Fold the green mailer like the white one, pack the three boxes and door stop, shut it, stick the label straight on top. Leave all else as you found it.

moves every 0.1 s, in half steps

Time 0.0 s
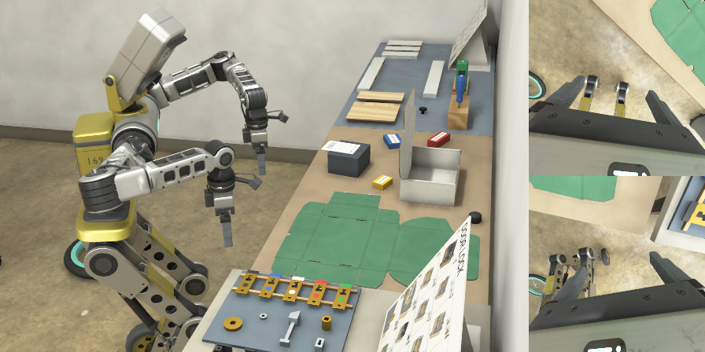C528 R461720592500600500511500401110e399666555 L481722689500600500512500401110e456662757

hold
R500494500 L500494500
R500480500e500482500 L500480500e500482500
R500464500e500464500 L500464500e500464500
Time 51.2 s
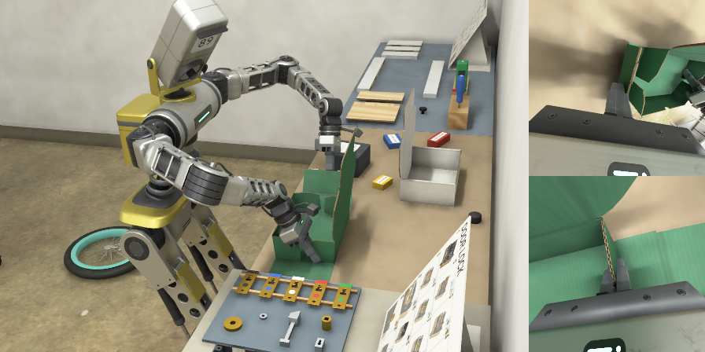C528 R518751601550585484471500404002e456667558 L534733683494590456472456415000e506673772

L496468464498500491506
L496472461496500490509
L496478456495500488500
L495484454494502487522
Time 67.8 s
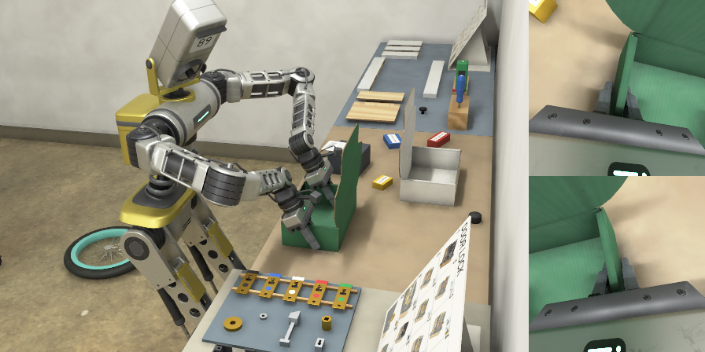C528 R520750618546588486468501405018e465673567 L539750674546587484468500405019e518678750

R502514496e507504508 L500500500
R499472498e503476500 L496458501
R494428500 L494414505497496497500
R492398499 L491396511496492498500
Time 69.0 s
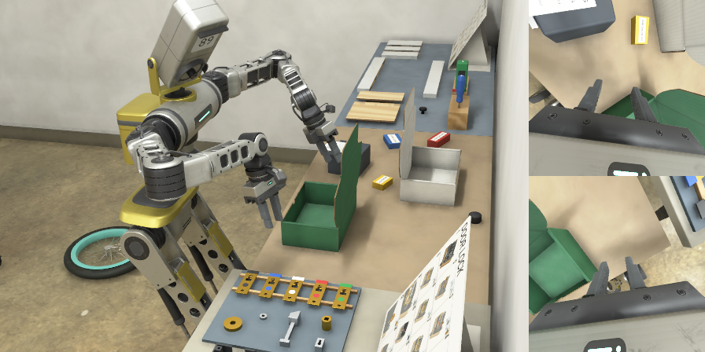C528 R489719598516598491434504425030e435657549 L540727703539591485555464425051e500670778

R415470441517532525500 L518498558469434519508e456502541
R416470443517532525500 L529500543469434519500e474502522
R432476455514528519500 L542500524469432519507e492502507
R465490478 L555500505470432518500e513500491
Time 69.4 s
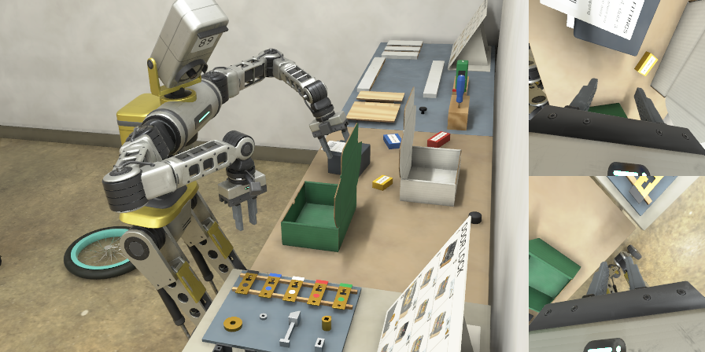C528 R474713588501600499421501439030e415661545 L546727710534592482586462465066e494670784

R492500494501504504503 L563502493470434518508
L569500485469434516500
L571500481468434517508
L571500481469434519500
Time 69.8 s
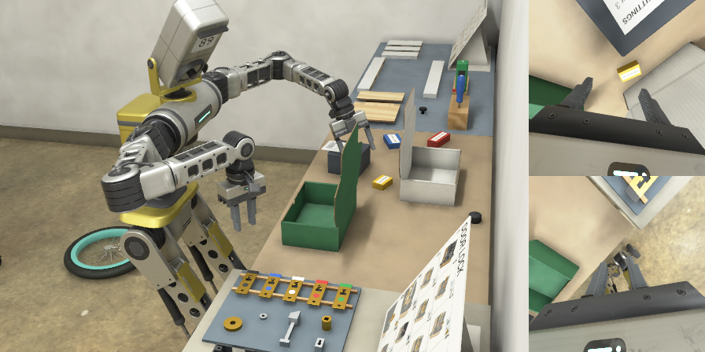C528 R473713587500600500420499441033e414661545 L561727708531592477594473520082e501671778

L571502481470432518508
L572504480469432516500
L563520485472442514500
R500500500 L545548490481460511500
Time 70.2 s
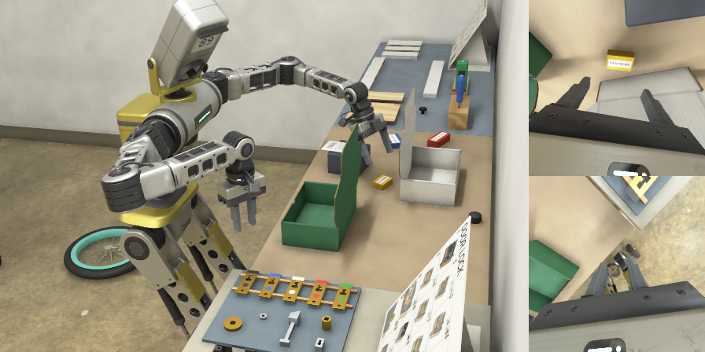C528 R473713587500600500420499441033e414661545 L576728704532591472575495566090e507674770

L524554495490476506500
L509530498
L502506499499498498503
Le500494500
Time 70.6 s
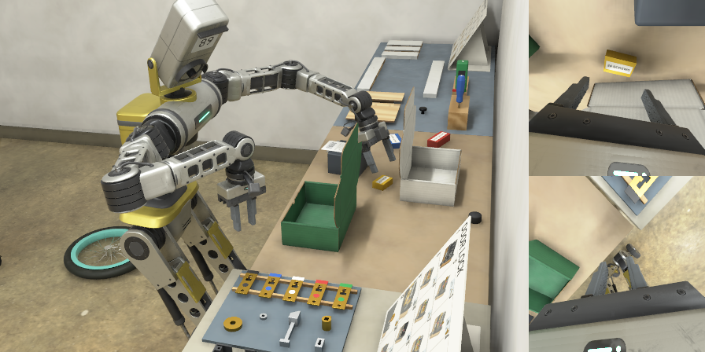C528 R473713587500600500420499441033e414661545 L579736703532590471567501574093e509677767

hold
hold
hold
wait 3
R499500498 L498500501
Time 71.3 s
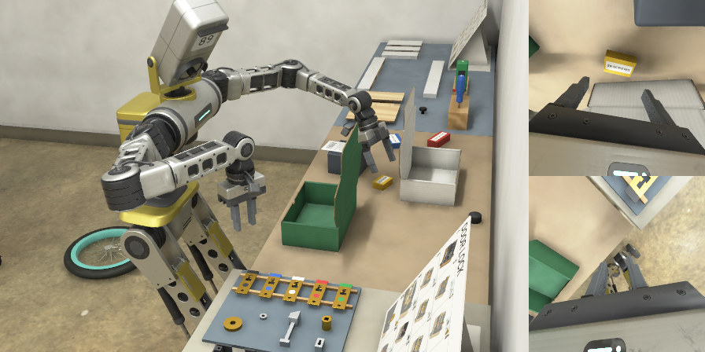C528 R473713587500600500420499441033e414660545 L579736703532590471567500574093e509676767

R496500498
L498500501
R500500500
hold
L500500500
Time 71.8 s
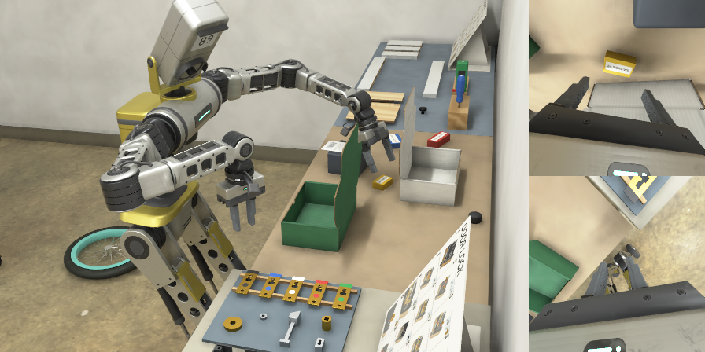C528 R472713587500600500420499441033e414660545 L579735703532590471567500574093e509676768

L500516500500500500503
L499548498
L499568498502500499500
L500566500
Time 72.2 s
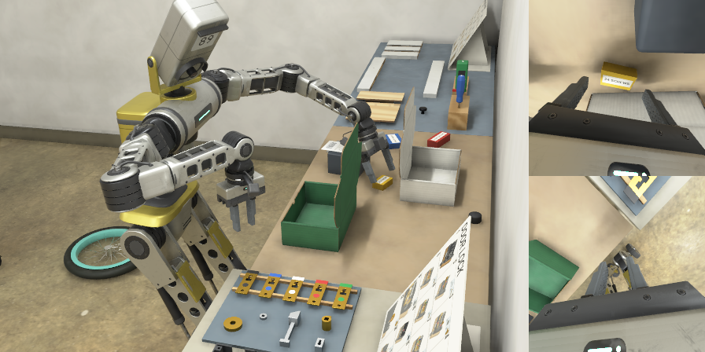C528 R472713587500600500420499441033e414660545 L579746703533590471567499574096e509679767

L500546500
L499522498
hold
hold
L500500500500500500497
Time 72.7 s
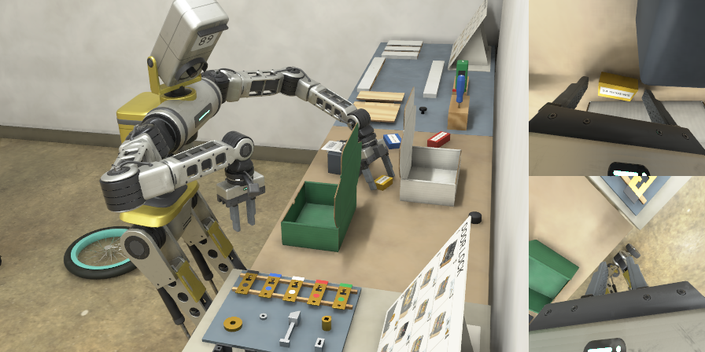C528 R472713587500600500420499441033e414660545 L579750703533590471567499574096e509681766

L500500500500500500497
L500500500500500500497
hold
L500500500500500500497
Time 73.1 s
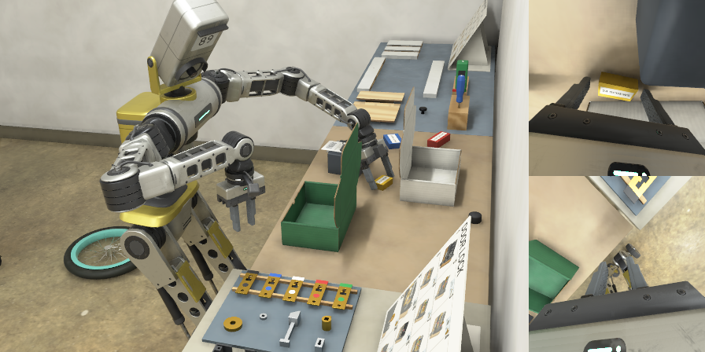C528 R472713587500600500420499441033e414660545 L579750703533590471567499574090e509681766

hold
L500500500500500500497
hold
L500500500500500500497
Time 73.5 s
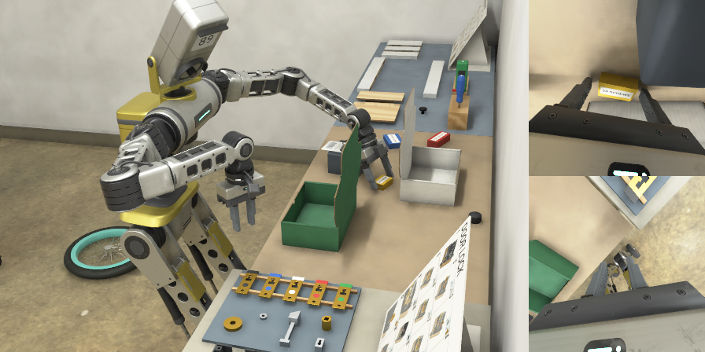C528 R472713587500600500420499441033e414660545 L579750703533590471567499574084e509681766

hold
L500500500500500500497
hold
L500500500500500500497
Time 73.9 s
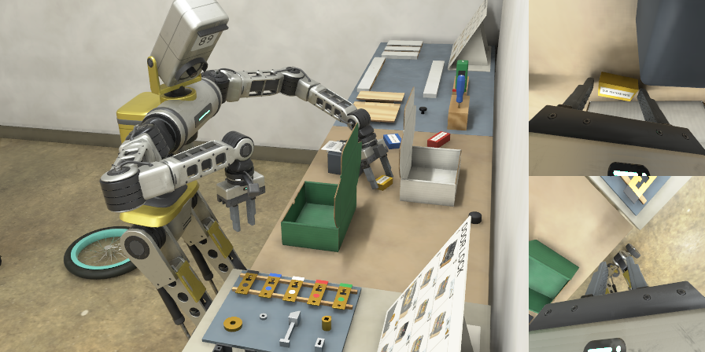C528 R472713587500600500420499441033e414660545 L579750703533590471567499574078e509681766

hold
L500500500500500500497
hold
L500500500500500500497
